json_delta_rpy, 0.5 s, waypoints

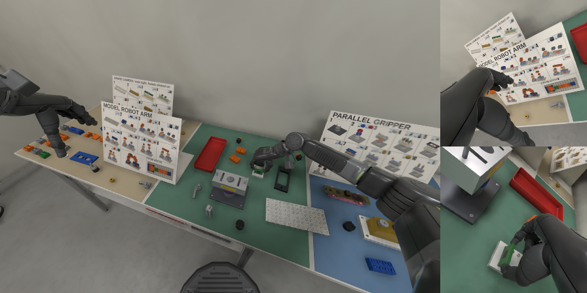R 508 -179 884, 0 0 -100, 33 94 0, 21, tips 15 22 124, 16 71 125, 6 44 66, -10 40 59, -21 40 53. L 371 360 1210, 0 0 -100, -100 0 0, 96, tips 15 12 123, 21 -106 124, 4 -106 125, -13 -107 122, -28 -104 102. Base. Head 0 45. Camera 74 1 1469, 71 0 -71, 0 -100 0

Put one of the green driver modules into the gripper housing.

{"right": {"position": {"x": -16.4, "y": 33.7, "z": 87.4}, "rotation": {"roll": -0.2, "pitch": -0.2, "yaw": -20.8}, "grip": 0.07, "thumb": {"thumb_x": 1.0, "thumb_y": 13.8, "thumb_z": -2.9}, "index": {"index_x": 1.5, "index_y": -13.7, "index_z": -3.1}, "middle": {"middle_x": 0.0, "middle_y": 1.0, "middle_z": -3.5}, "ring": {"ring_x": 0.0, "ring_y": 1.0, "ring_z": -1.1}, "little": {"little_x": -0.2, "little_y": 1.6, "little_z": -1.8}}, "left": {"position": {"x": -0.1, "y": 0.0, "z": 0.1}, "rotation": {"roll": -0.1, "pitch": 0.0, "yaw": 0.0}}, "base": {"forward": 0.0, "left": 0.2, "turn_left": 0.0}, "head": {"pan": -0.1, "tilt": 0.0}}
